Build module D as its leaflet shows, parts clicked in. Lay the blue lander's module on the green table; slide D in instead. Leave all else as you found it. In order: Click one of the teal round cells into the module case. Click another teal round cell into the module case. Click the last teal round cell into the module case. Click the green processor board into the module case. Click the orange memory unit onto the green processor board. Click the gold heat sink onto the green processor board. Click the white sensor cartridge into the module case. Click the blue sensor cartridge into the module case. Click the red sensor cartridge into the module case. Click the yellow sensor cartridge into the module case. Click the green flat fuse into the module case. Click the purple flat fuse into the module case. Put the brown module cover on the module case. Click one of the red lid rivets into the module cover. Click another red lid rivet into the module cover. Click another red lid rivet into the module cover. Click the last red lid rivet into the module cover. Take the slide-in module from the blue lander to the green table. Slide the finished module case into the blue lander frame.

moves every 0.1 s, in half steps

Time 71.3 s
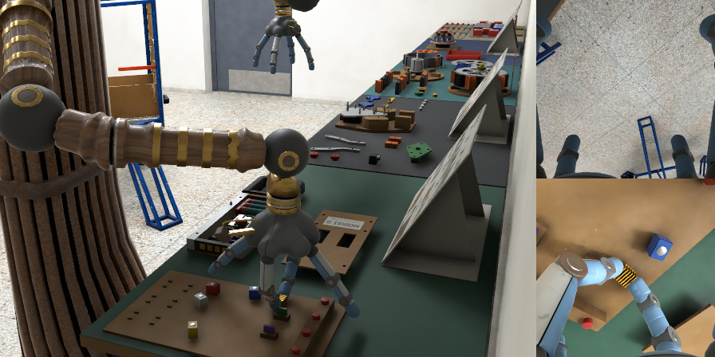C520 R503646502497600505544497590015t500482679i641500661m500517678r359500661e402559496 L512597832500600500465500406195t500610679i610500679m500390679r390500679e523526729

R497482501501500498500t500507497i492500506r508500506e503488492
R497466505501502498500i492500505r508500506
R493458517500506500500i492500505r508500505
R492456531500510500500i492500505r508500505
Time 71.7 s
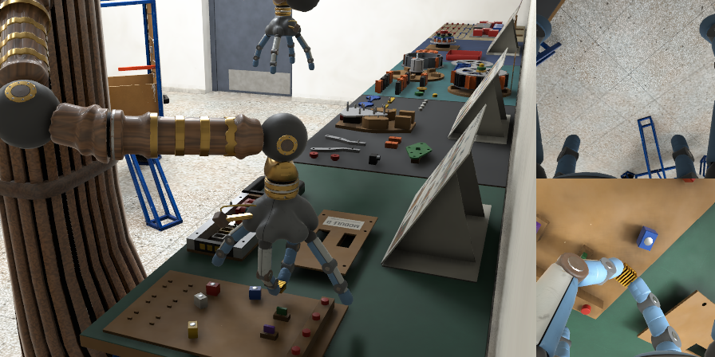C520 R502640504497600505546497589015t500483679i631500668m500517678r368500668e400557494 L512597832500600500465500406195t500610679i610500679m500390679r390500679e523526729

R489466541500520500500i493500504r508500505
R488480550502530501500i493500504r508500505
R486492560502534501500i493500504r509500505
R485498567502534501500
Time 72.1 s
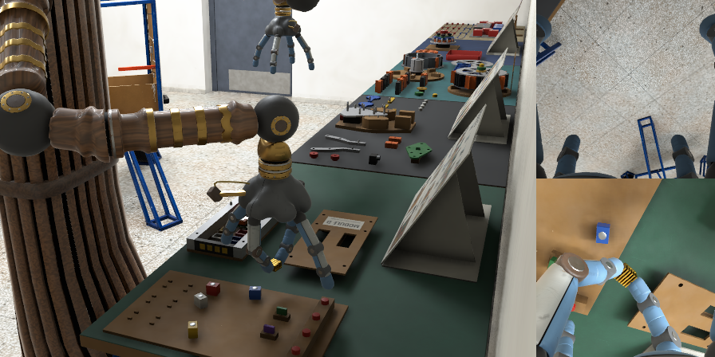C520 R500635517499600506566496575015t500483679i622500673m500517678r379500675e398561496 L512597832500600500465500406195t500610679i610500679m500390679r390500679e523526729

R483500568500534500500i495500503r505500502e496530521
R485500569500534500500i495500503r504500501e497530522
R482500570502534501500e497536527
R482500570502534501500e497538529
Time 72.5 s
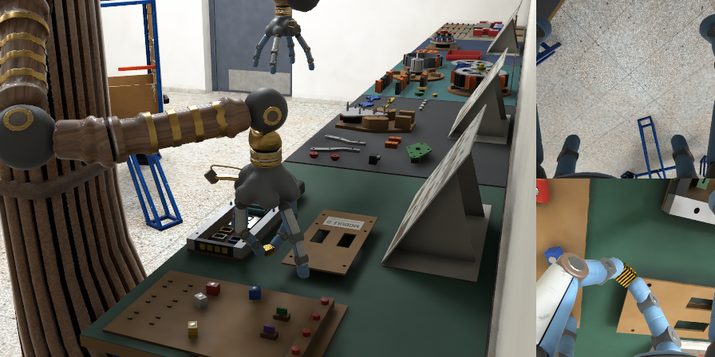C520 R497635531500600506582496557015t500483679i617500676m500517678r384500676e396569501 L512597832500600500465500406195t500610679i610500679m500390679r390500679e523526729

R483500568502534501500e501536532
R483500568502534501500
R483500568500534500500
R485500569501534498500
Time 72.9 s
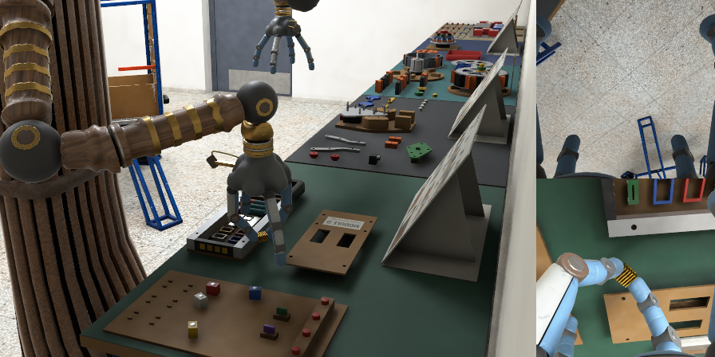C520 R494635549502600506595496530015t500483679i616500677m500517678r384500676e394577509 L512597832500600500465500406195t500610679i610500679m500390679r390500679e523526729

R483500568500534500500
R483500568500534500500
R485500569500534500500e508526534
R483500568502534501500e514508514
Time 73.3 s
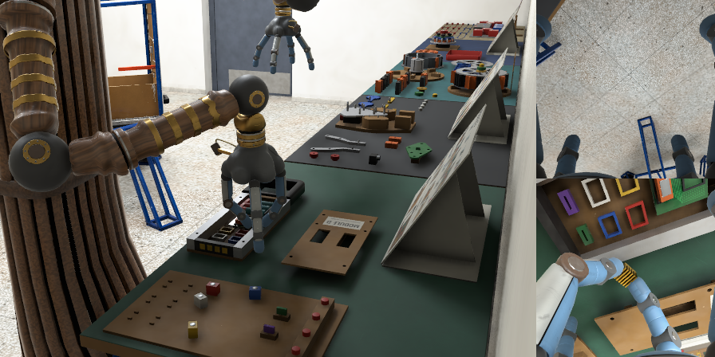C520 R491635564504600505600496502015t500483679i616500677m500517678r384500676e394585518 L512597832500600500465500406195t500610679i610500679m500390679r390500679e523526729

R485500567502534501500e518504509
R485500562500534500500e521502509
R485500559501534498500e516512520
R486502558503532499500e517510518
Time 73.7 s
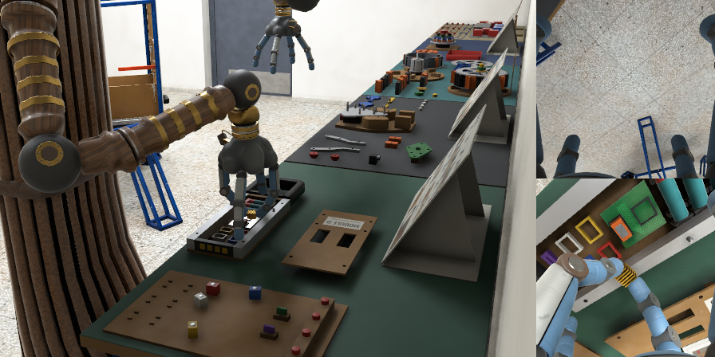C520 R488635579505600504597496476015t500483679i616500677m500517678r384500676e397587521 L512597832500600500465500406195t500610679i610500679m500390679r390500679e523526729

R485508567502526501500e523506516
R484512571500518500500e523512527
R485514559501512498500e512520532
R488510540503508499500t500507496i499500500m500492496r500500501
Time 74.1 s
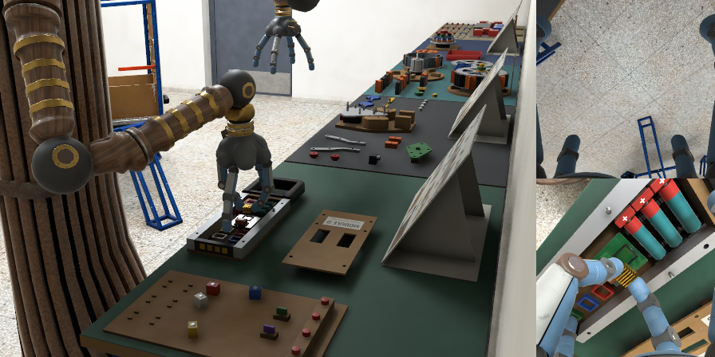C520 R485638592506600504593496463015t500483679i616500677m500517678r384500676e401590526 L512597832500600500465500406195t500610679i610500679m500390679r390500679e523526729

R493506517
R497502505500500500500
hold
hold
hold
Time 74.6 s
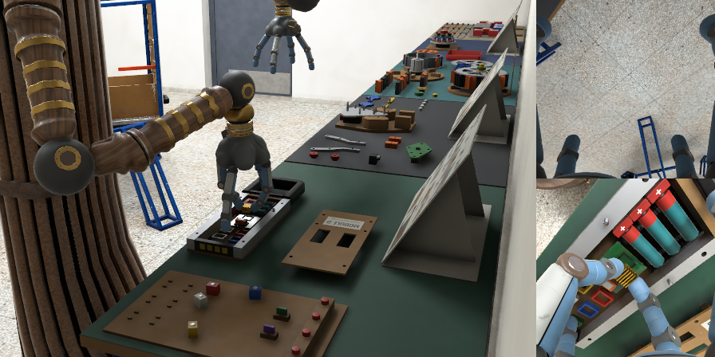C520 R485639594506600504592496462015t500483678i615500677m500518679r384500677e401591528 L512597832500600500465500406195t500610679i610500679m500390679r390500679e523526729

hold
R497504501504502501500
R498510499507502500500
R497514498507500500500
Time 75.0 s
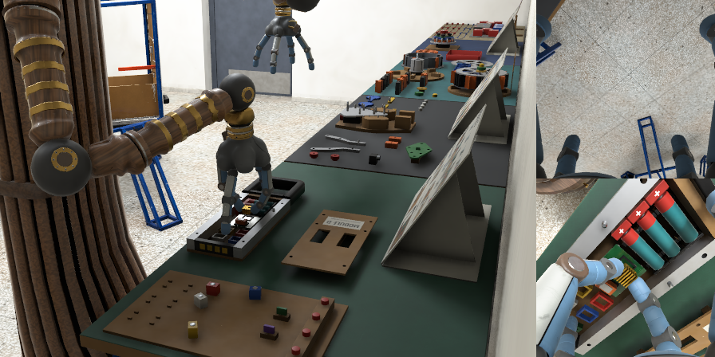C520 R485640594506600507592498461015t500483678i615500677m500518679r384500677e399592528 L512597832500600500465500406195t500610679i610500679m500390679r390500679e523526729

R497518498
R497516498504500498500
R498510499507500497500
hold
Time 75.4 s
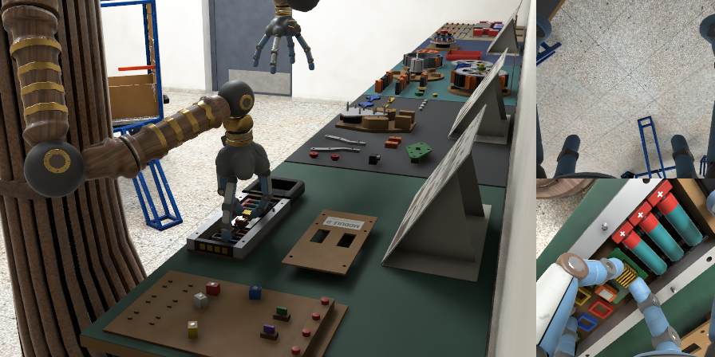C520 R485643594506599510592498461015t500483678i616500677m500518679r383501677e396592528 L512597832500600500465500406195t500610679i610500679m500390679r390500679e523526729

hold
hold
hold
R498494499
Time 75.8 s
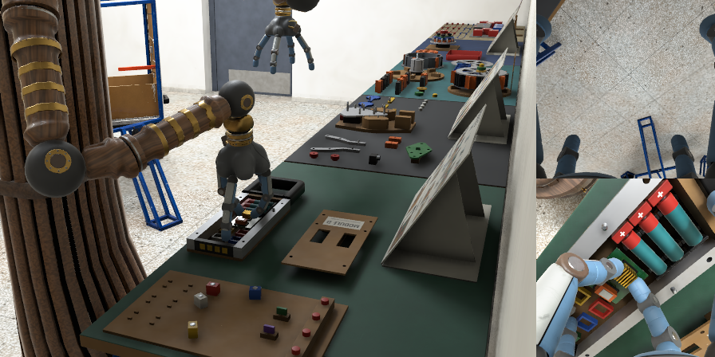C520 R485643594506599510592498461015t500483678i616500676m500518679r383500677e397592528 L512597832500600500465500406195t500610679i610500679m500390679r390500679e523526729

R498486499
hold
hold
R496498499
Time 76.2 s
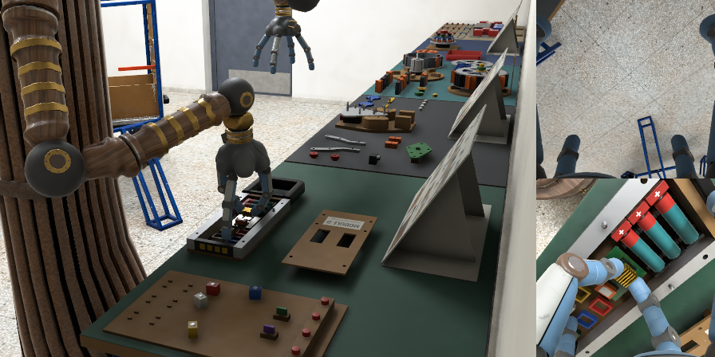C520 R485641594506599511592498461015t500483678i616500677m500518679r384500677e397592528 L512597832500600500465500406195t500610679i610500679m500390679r390500679e523526729

hold
hold
R498502499497500501500
R498506499
